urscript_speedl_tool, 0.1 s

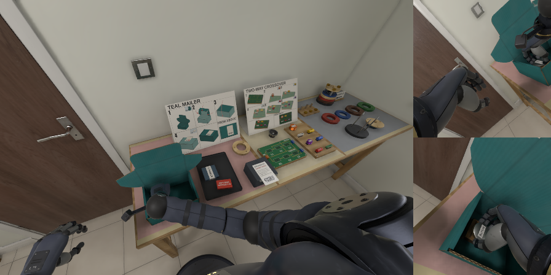R -204 689 265, 0 100 0, -38 0 93, 42, tips 15 18 124, 21 74 126, 4 76 126, -13 69 121, -28 71 109. L -391 559 100, -6 91 42, 13 42 -90, 24, tips 15 -27 124, 21 -66 126, 4 -66 125, -12 -67 122, -28 -69 109. Base. Camera 736, 0 72 69, 100 0 0

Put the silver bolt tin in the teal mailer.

speedl(in_tool([0.000, 0.000, 0.000, 0.00, 0.00, 0.00]), a=5) # right
rq_move(136) # right
set_thumb([-0.001, -0.015, 0.001]) # right
set_index([-0.001, 0.013, 0.002]) # right
set_middle([0.002, 0.013, 0.002]) # right
set_ring([0.001, 0.025, 0.000]) # right
set_little([-0.001, 0.026, 0.000]) # right
speedl(in_tool([0.000, 0.000, 0.000, 0.00, 0.00, 0.00]), a=5) # left
rq_move(192) # left
set_thumb([0.000, 0.000, 0.000]) # left
set_index([0.000, 0.000, 0.000]) # left
set_middle([0.000, 0.000, 0.000]) # left
set_ring([0.000, 0.000, 0.000]) # left
set_little([0.000, 0.000, 0.000]) # left
set_base([0.000, 0.000, 0.00])
